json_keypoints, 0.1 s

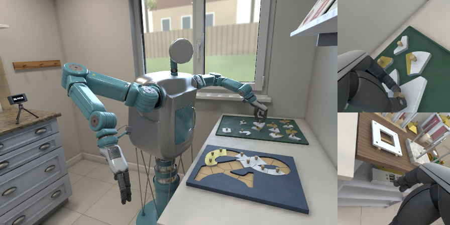R 198 -540 122, -5 0 -100, 88 -47 -5, 96, tips 15 -12 123, 21 106 124, 4 106 125. L 465 434 84, 0 0 -100, -98 -20 0, 2, tips 15 -35 124, 16 -59 125, 7 -45 65. Base. Camera 635 -908 527, -52 80 -28, 84 54 -4
{"right": {"points": [204.1, -540.0, 242.1, 147.0, -512.3, 124.9, 249.1, -567.1, 119.6], "thumb": [15.0, -12.0, 123.1], "index": [21.2, 105.6, 124.2], "middle": [4.0, 106.3, 125.3]}, "left": {"points": [465.2, 434.8, 204.4, 454.3, 432.2, 84.4, 476.0, 436.6, 84.4], "thumb": [14.9, -34.9, 124.1], "index": [15.8, -59.0, 125.5], "middle": [6.7, -45.1, 64.7]}, "base": [0.0, 0.0, 0.000]}

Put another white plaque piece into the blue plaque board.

{"right": {"points": [204.2, -540.1, 242.0, 147.1, -512.3, 124.8, 249.2, -567.1, 119.5]}, "left": {"points": [478.9, 378.9, 204.4, 469.1, 376.7, 84.4, 488.8, 380.3, 84.4], "thumb": [15.8, -41.2, 122.3], "index": [16.7, -52.5, 123.6], "middle": [6.7, -45.1, 64.5]}}
